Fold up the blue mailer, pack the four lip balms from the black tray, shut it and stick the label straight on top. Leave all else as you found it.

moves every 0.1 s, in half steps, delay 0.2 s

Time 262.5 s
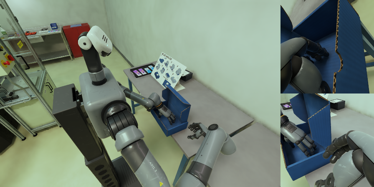C540 R564672362447581525540497592047t517515624i526579625m506579625r485579621e514628270 L539708415512598512420502560096t517509622i529398625m506393624r482393621e436658467

R476508519495476474500t500505500i500497500m500499500e504490499 L493482506
R476508519495476474500t500502500i500498500m500498500 L491448505t500495501i498515503m500504500r500505500
R474508518494476473500t500506500i500497500r500499500 L485422500t499502500i500500501m500501500r500502500
R473508516496478472500t500501500i500499500m500498500r500498500 L473416501t499500501i501492499m500504500r500504500
R473508514497478474500 L463414502t499502501i501489498m500502500r500501500
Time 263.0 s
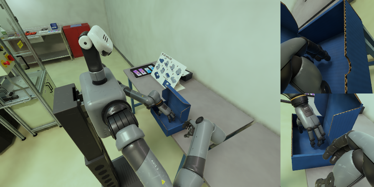C540 R558675366465593510516496599043t517518624i526576625m506577625r485577621e515626270 L537701416511598514420500560087t518507622i527410627m506395624r482396621e436657469

R471510515495476474500 L458422506500502500500t499493501i500495498m500503500r500502500
R474510518495476474500i500499500m500499500r500499500 L464454527500514500500i500500499m500506500r500504500
R475512522497476474500i500499500r500498500 L473488551502526499500t500491500i500504499m500508500r501507500
R477514529501476475500t500505500i500497500m500499500 L478504562501532498500t500490500i499506498m500512500r501511500
R479516535505474474500t500502500i500498500m500498500r500498500 L479508564501534498500t500493500m500513500r501511500
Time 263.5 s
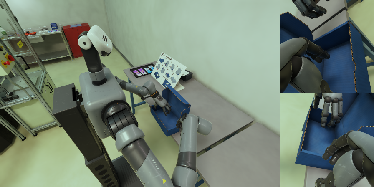C540 R552678370489599500493499600040t517519624i526575625m506575625r485575621e515625270 L528683420512598514425500566084t517502624i528404626m506401624r483400621e431651477

R479516537507474475500t500506499i500496500 L478506562502534499500t500491500i499507499m500512500r501511500
R479516537507476475500t499500500i500499500m500498500r500498500 L478504562502534499500t500492500i499510500m500512500r501511500e474444534
R479518537507476475500t500502500i500499500m500499500r500499500 L480504562501534498500t500488500i499513500m500512500r501511500
R481520535506476477500t500500501i500499500m500497500r500498500 L481508557501532498500t500489500i499512500m500512500r501512500
R490530524504484486500t501504500i500497500m500499500 L490524536t500490500i499511500m500505500r501510500
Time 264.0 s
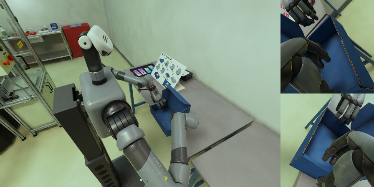C540 R547682380513599505469499595033t517523623i526571625m506573625r485573621e516630273 L522684438519598511450500587055t517489624i527416625m506419624r484417621e422635489

R500544508t500501500i500498500m500498500 L502542514500506500500t500492500i500505500m500505500r501506500
R504550501t500504499i500498500r500498500 L507550502t500498500i500505500m500503500r500505500
R504546501t500499500m500498500 L506546500t500497500i500504500m500503500
R504528501t500499500 L502528499i500503500m500501500
Lt501488497i499507498m500503499
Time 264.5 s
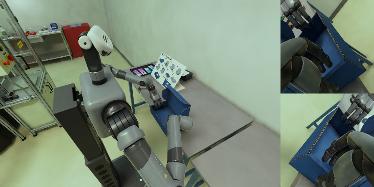C540 R546693385520597509460500592027t517526623i526569625m506571625r485570621e515636277 L521694444521597508461500592032t517478624i526429625m506430624r485430621e421632490

Ri500501500 Lt500498500i500501500m500501500
Rt500502500i500497500m500497500r500498500 Lt500499500i500501500m500502500r500503500
Rt500503500i500498500m500499500r500496500 Lt500502501m500500501
Rt501512497i499493498m500497499 Lt501490498i500505499m500503499
Rt500501500i500499500m500499500 Lt500499500i500499500m500500501
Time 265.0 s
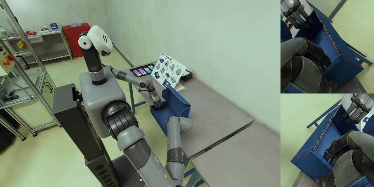C540 R546695385520597509460500592026t517525624i525567625m506568625r485569621e515637278 L521696444521597509461500592024t517473623i525433624m506432624r486432621e421633490

Rt501509498i500495499m500497499 Lt501490498i500505499m500503499
Rt499496501i500502501m500499500 Lt501484495i499509498m500506499r500505500
Rt500503500i500499500m500499500r500497500 L500500500m500506498r500504500
Rt501510497i500495498m500497499r500495500 Lt501484493i499509497m500505498r500504500
Rt502522492i499488496m500494498 Lt502484493i499510496m500504498
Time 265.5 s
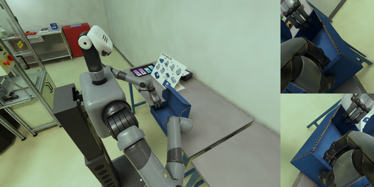C540 R546695385520597509460500592017t517531623i525564624m506565624r486566621e515637278 L522696444521597509461500592007t518462621i525439623m506437623r486436621e421633490

Rt503523491i499488496m500493498 Lt502483493i499512496m500505498r500502499
Rt502521492i499491497m500495499r500498500 Li499511497m500505499r500503499
Ri499490496m500496499r500498500 Lt502484493i499510497r500503500
Ri499489496r500497500 Lt503483493r500503499
Rt503520492i499487496m500495499r500497500 Lt503481492i499510496r500504499
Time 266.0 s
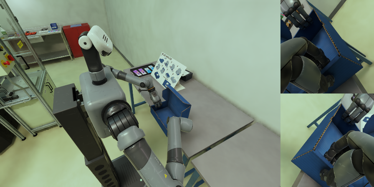C540 R547695384520597509461500592005t517538621i525559623m506560623r486560621e515637278 L522696445521597509461500592005t517461621i525441623m506440623r486439621e421633490

Rt503521491r500496499 Lt503479491i499512495m500505498
Li499512496
Rr500496499
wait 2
R499482502 L499482498t503478491
R499466502500498500500 L497464497500498500500
R499454502500494500500 L490454494500494500500
R496454501500492500500 L483454490500492500500
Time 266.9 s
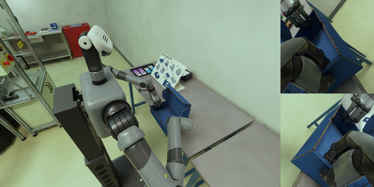C540 R546694385520597509460500592004t517537622i524558623m506559623r486558621e515637277 L521695445521597509461500592004t517461621i525441624m506440623r486440621e421633490

R496470501 L485468492500494500500
R497488503500498500500
hold
hold
hold
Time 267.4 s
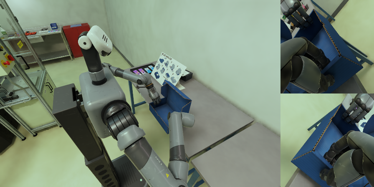C540 R546685385520597510456500590004t517537622i524558623m506558623r486558621e518633277 L518686443520597510457500590004t517461622i525441624m506440623r486440621e418628491

B500500496
B500500491
B500500483
B500500477
R500500500 B500500470
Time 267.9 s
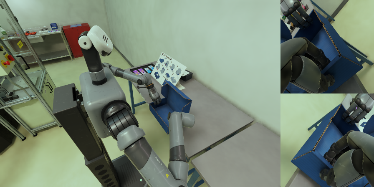C540 R546685384520597509457500590004t517537622i524558623m506558623r486558621e517633276 L519686443520597510458500591004t517461622i525441624m506440623r486440621e419628492

B500500465
L501498496 B500500459
B500500454
R498500499t504522491i499488495m500496498 B500500449
L501500496 B500500444
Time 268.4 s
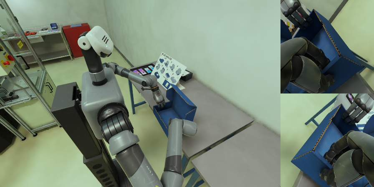C540 R548685370521597507468500595004t517537622i524558623m506558623r486558621e505633267 L528686432521597507469500595004t517461622i525441624m506440623r486440621e434629493

Lt504478490i499513495m500505499 B500500439
B500500435
B500500431
B500500427
B500500424
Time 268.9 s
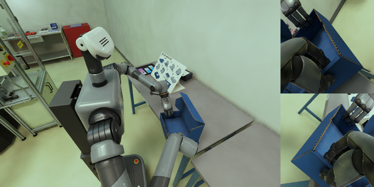C540 R545685345522597502490500599004t517537622i524558623m506558623r486558621e481633253 L540686410522598502490500600004t518461622i525441624m506440624r486440621e462629489

L499498496 B500500421
B500500419
R498498501 B500500417
B500500416
B500500416
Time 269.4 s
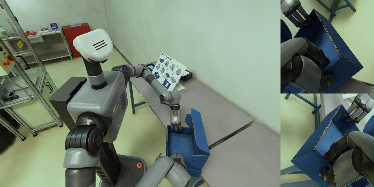C540 R534685314522597495519500598004t517537622i524557623m506558623r486558621e446633245 L548686377522597496520500598004t518461622i525441624m506440624r486440621e496629476

B500500416
B500500416
B500500416
B500500417
B500500420
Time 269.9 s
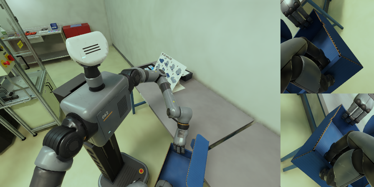C540 R512685285519597489549500587004t517537622i524558623m506558623r486558621e407633247 L545686341519598489550500587004t518461622i525441624m506440624r486440621e527629451

B500500423
B500500426
B500500429
B500500433
B500500437
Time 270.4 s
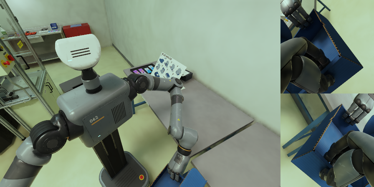C540 R484685265515597484573500568004t517537622i524558623m506558623r486558621e372633261 L532686309515597484573500568004t518461622i525441624m506440624r486440621e548629419

R502498501 B500500441
B500500446
B500500452
R503500503 B500500458
L501498502 B500500464
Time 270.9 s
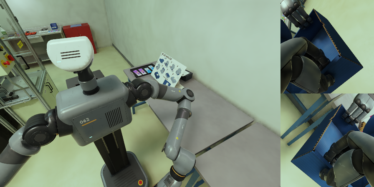C540 R458685257511597481587500549004t517537622i524558623m506558623r486558621e349633278 L515686288511597481587500549004t518461622i525441624m506440624r486440621e557629391

B500500469
B500500475
R502498501 B500500481
B500500488
R504498501 L500500500
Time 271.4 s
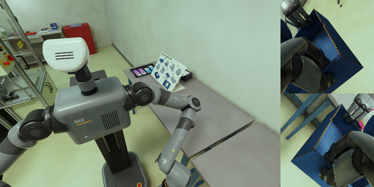C540 R443685254508597479593500537004t517537622i524558623m506558623r486558621e338633291 L504686278508597479593500537004t518461622i525441624m506440624r486440621e560629375

B498500499
B493500501
B487500501
B480500501
B474500500
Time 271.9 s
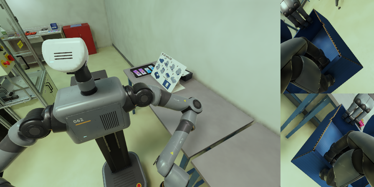C540 R441685255507598479594500535004t517537622i524557623m506558623r486558621e336633294 L502686277508598479594500535004t518461622i525441624m506440624r486440621e559629373

Lt505478490m500505497r500503499 B469500500
B463500500
B457500500
B453500500
R500498506 B449500500
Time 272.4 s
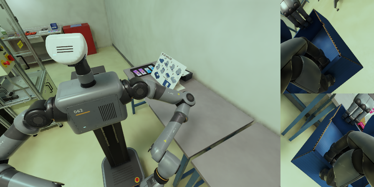C540 R436685269507598479594500535004t517537622i524557623m506558623r486558621e331633308 L497686291508598479594500535004t518461622i525441624m506440624r486440621e554629387

L497498503 B444500500
B440500500
B437500501
B434500501
B432500501
